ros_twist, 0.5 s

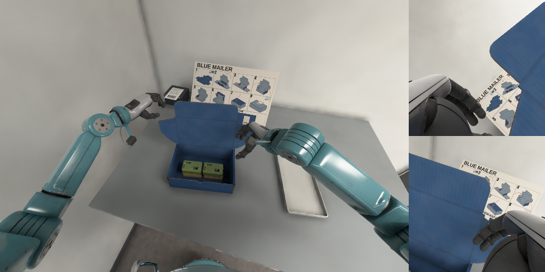R 461 -115 218, 11 43 -90, 98 -17 4, 66, tips 15 6 125, 21 87 126, 4 87 126. L 620 176 238, 57 -36 -74, -60 44 -67, 24, tips 15 -27 125, 21 -66 126, 4 -66 125. Base. Head 0 48. Camera 121 0 645, 67 0 -75, 0 -100 0

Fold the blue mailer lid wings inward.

right_twist: {linear: {x: 0.062, y: -0.149, z: 0.034}, angular: {x: 0.65, y: -0.08, z: 0.01}}
right_gripper: {position: 0.067}
right_thumb: {thumb_x: 0.000, thumb_y: 0.000, thumb_z: 0.000}
right_index: {index_x: 0.000, index_y: 0.000, index_z: 0.000}
right_middle: {middle_x: 0.000, middle_y: 0.000, middle_z: 0.000}
left_twist: {linear: {x: 0.013, y: -0.129, z: 0.159}, angular: {x: -0.04, y: -0.03, z: 0.01}}
left_gripper: {position: 0.024}
left_thumb: {thumb_x: 0.000, thumb_y: 0.000, thumb_z: 0.000}
left_index: {index_x: 0.000, index_y: 0.000, index_z: 0.000}
left_middle: {middle_x: 0.000, middle_y: 0.000, middle_z: 0.000}
cmd_vel: {linear: {x: 0.000, y: 0.000}, angular: {z: 0.000}}
head: {pan: 0.00, tilt: 0.00}
